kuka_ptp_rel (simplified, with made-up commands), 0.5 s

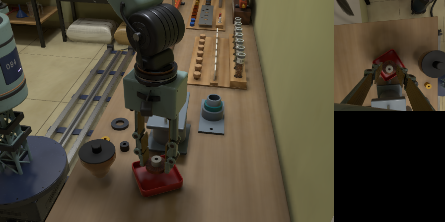R joints 31 55 79 0 46 -110, 824 -482 69, 0 0 -100, -98 20 0, 53. Torso joints 164. Camera 940 -1075 637, -13 81 -57, 99 16 1

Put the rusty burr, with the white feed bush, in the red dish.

PTP_REL {A1 0.03, A2 2.20, A3 -0.20, A4 0.01, A5 -2.03, A6 -0.04}
GRIP(43.8)
